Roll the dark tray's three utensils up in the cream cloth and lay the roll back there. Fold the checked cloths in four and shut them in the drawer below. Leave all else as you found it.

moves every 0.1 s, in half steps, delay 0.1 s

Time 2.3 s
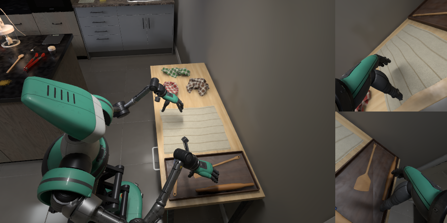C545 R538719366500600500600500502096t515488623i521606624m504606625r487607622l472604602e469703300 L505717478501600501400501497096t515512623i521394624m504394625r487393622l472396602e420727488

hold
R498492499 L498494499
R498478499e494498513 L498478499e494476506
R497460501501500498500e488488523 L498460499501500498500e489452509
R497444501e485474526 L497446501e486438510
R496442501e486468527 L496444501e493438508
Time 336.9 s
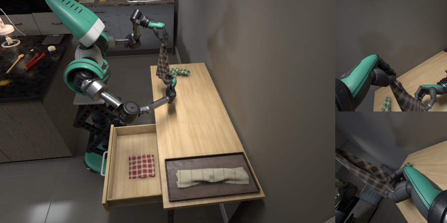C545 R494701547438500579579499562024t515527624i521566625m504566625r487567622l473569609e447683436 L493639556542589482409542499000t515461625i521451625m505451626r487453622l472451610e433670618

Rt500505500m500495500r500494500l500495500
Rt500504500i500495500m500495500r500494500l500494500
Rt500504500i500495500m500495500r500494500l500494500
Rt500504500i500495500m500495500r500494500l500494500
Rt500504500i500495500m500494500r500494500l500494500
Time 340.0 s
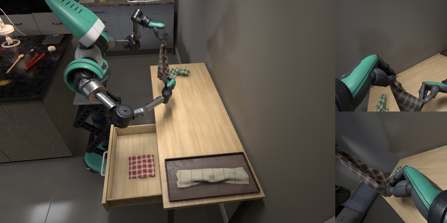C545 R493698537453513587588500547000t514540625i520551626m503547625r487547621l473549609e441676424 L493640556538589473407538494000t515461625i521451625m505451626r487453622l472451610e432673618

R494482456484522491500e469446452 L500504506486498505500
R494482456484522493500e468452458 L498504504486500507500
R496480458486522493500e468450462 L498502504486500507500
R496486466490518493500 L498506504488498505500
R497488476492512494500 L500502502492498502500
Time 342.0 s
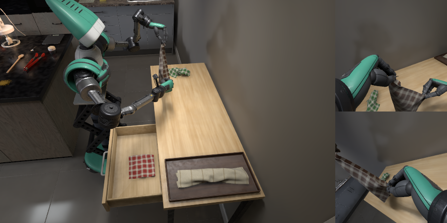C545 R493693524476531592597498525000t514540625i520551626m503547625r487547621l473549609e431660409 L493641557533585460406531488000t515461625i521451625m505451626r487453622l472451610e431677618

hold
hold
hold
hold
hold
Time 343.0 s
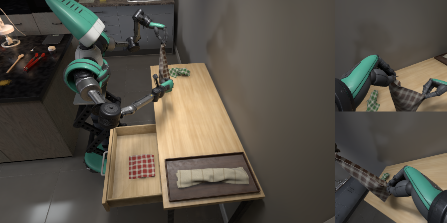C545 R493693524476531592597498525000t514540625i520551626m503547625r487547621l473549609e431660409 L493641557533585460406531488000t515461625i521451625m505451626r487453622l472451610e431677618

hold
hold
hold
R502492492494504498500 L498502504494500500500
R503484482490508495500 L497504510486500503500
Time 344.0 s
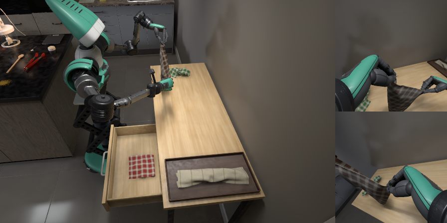C545 R495686516491545589599494513000t514540625i520551626m503547625r487547621l473549609e427645406 L492644560528577442404523484000t515461625i521451625m505451626r487453622l472451610e426685619

R505476476486512495500e480454499 L500514504484502505500
R505480480488510495500e482480495 L500512502486502505500
R505480478488510493500e480496491 L500514504484502505500
R503474476484512493500e475496489 L500518504480502505500
R503466472480514493500e471496487 L500524502474502505500
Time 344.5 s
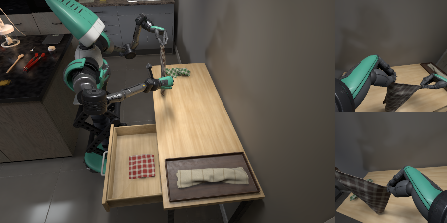C545 R497681509504556583599489503000t514540625i520551626m503547625r487547621l473549609e421635405 L491647561524568431403517483000t515461625i521451625m505451626r487453622l472451610e422692618

R502462470478512491500e471498487 L500528500472500505500
R502460470475512489500e475500489 L502532498472500505500
R504460470473512489500e479502489 L504536492474502503500
R504458470473510489500e486502495 L503540488472502503500
R505458472473510489500e488504493 L505544486472500503500
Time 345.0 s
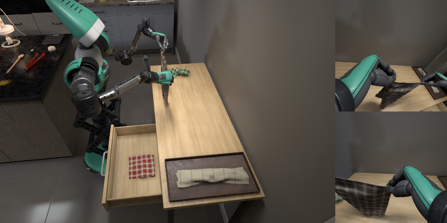C545 R499672500518571568598480495000t514540625i520551626m503547625r487547621l473549609e415635402 L492655559521550416402509481000t515462625i521451625m505451627r487453622l472451610e413703613

R503460474475510489500e492502496 L505544486474500503500
R503468480480508491500e498504498 L505536486480502503500
R501476486486506493500e498502498 L503526490486502503500
R502488492 L502512494
L502504498
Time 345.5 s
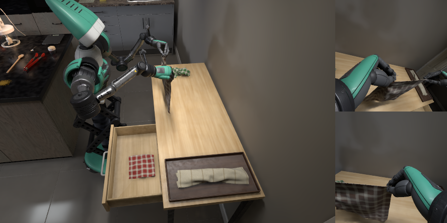C545 R500664494528580553595471492000t514540625i520551626m503547625r487547621l473549609e413636401 L493664556519534408402503481000t515462625i521451625m505451627r487453622l472451610e405713606

hold
hold
hold
hold
hold
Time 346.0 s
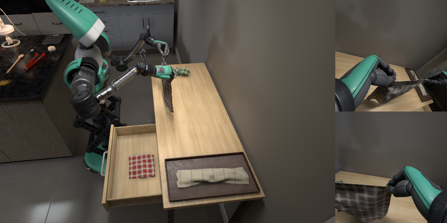C545 R500664494528580553595471492000t514540625i520551626m503547625r487547621l473549609e413636401 L493664556519534408402503481000t515462625i521451625m505451627r487453622l472451610e404713606

hold
hold
hold
hold
hold
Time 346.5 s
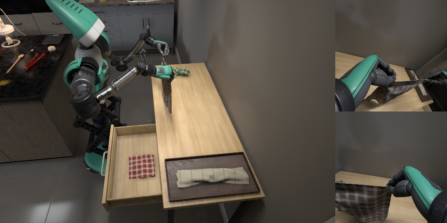C545 R500664494528580553595471492000t514540625i520551626m503547625r487547621l473549609e413636401 L493664556519534408402503481000t515462625i521451625m505451627r487453622l472451610e404713606

hold
hold
hold
hold
hold
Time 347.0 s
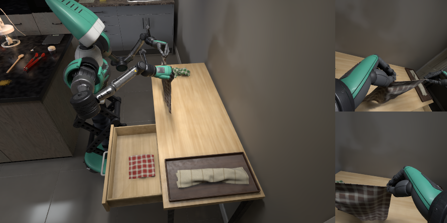C545 R500664494528580553595471492000t514540625i520551626m503547625r487547621l473549609e413636401 L493664556519534408402503481000t515462625i521451625m505451627r487453622l472451610e404713606

hold
hold
hold
hold
hold
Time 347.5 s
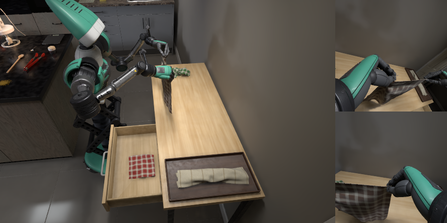C545 R500664494528580553595471492000t514540625i520551626m503547625r487547621l473549609e413636401 L493664556519534408402503481000t515462625i521451625m505451627r487453622l472451610e404713606

hold
hold
hold
hold
hold
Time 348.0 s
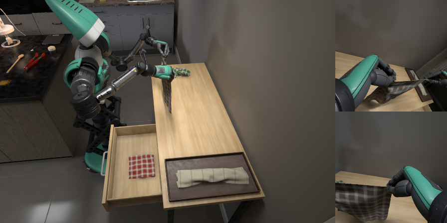C545 R500664494528580553595471492000t514540625i520551626m503547625r487547621l473549609e413636401 L493664556519534408402503481000t515462625i521451625m505451627r487453622l472451610e404713606

hold
hold
hold
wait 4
R506506500 L504508500500498500500
R514512499498500500500 L512516499500496500500
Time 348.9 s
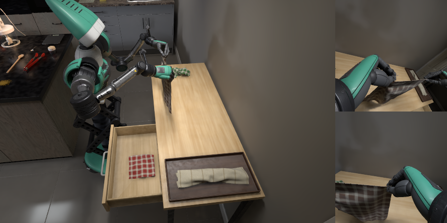C545 R500664494528580553595471492000t514540625i520551626m503547625r487547621l473549609e413636401 L493664556519534408402503481000t515462625i521451625m505451627r487453622l472451610e404713606

R524518499496500500500e516504503 L522526497502492500500
R530522496e520506507 L530530496504490500500
R534524496496502498500e522506507 L532530498504490500500
R534522496e525504511 L534528498504490500500
R536520498496500498500e527506511 L536526498
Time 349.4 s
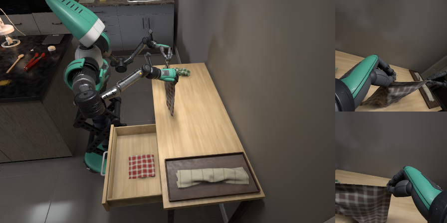C545 R507669494529581551595470493000t514540625i520551626m503547625r487547621l473549609e417636402 L500671555525537410403504474000t515462625i521451625m505451626r487453622l472451610e404714604

R538520498494500500500e529506513 L536522496504496502500
R540520498492500500500e531506514 L540518496504496502500
R542520498494500498500e529500517 L542518496504496502500
R542518498494500498500 L542518496504496500500
R542518498494500498500 L542520498504496500500
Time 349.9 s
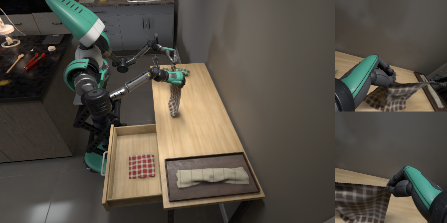C545 R517674493529584546595469495000t514540625i520551626m503547625r487547621l473549609e424637406 L511677555528540413404503471000t515462625i521451625m505451626r487453622l472451610e408713602

R540520498492500498500 L540518498504498500500
R538522498492502498500 L538522498504500502500
R536524500492502498500 L538524498506500502500
R536526500492502496500 L538526498506500502500
R536528500492500496500 L536526498506502500500
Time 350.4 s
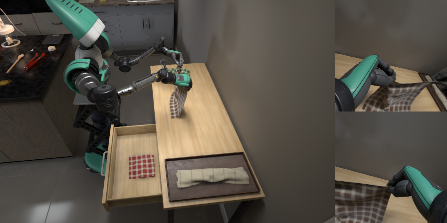C545 R527680493530586541595468496000t514540625i520551626m503547625r487547621l473549609e432635411 L520682554528543414405504470000t515462625i521451625m505451626r487453622l472451610e413711600

R534528498492500496500 L534528498506502500500
R534528500492502496500 L534528498506502502500
R532530500492502496500e527502525 L534530498506502502500
R532530500492502496500e525504523 L534528498506502500500
R532530500492500496500e523508521 L532530498506502500500
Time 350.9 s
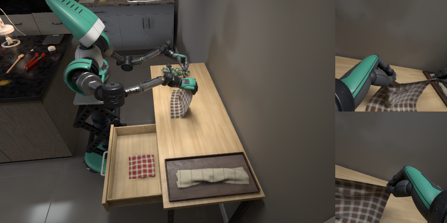C545 R537688493533588534594465498000t514540625i520551626m503547625r487547621l473549609e438636417 L530691554526548416404504473000t515462625i521451625m505451626r487453622l472451610e418708599

R530532500494500496500e523512521 L532530500508504500500
R530534500494502494500e525512525 L532532500508504498500
R530532502492502494500e523514523 L532530500508504498500
R528534503492500496500 L530532500508506498500
R528532503492500496500 L528530501508506498500
